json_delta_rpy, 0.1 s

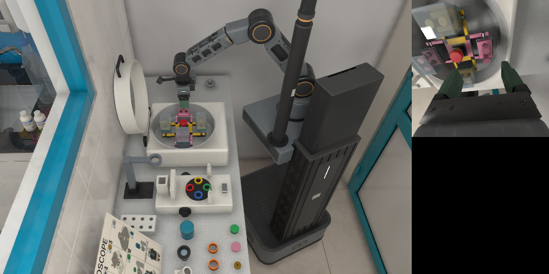R 280 440 212, 1 0 -100, 93 -38 1, 77. Base. Camera -785 834 1228, 60 -28 -75, -43 -90 0

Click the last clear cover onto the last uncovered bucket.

{"arm": {"position": {"x": 23.4, "y": -11.8, "z": -4.6}, "rotation": {"roll": 0.0, "pitch": 0.0, "yaw": 0.4}}}
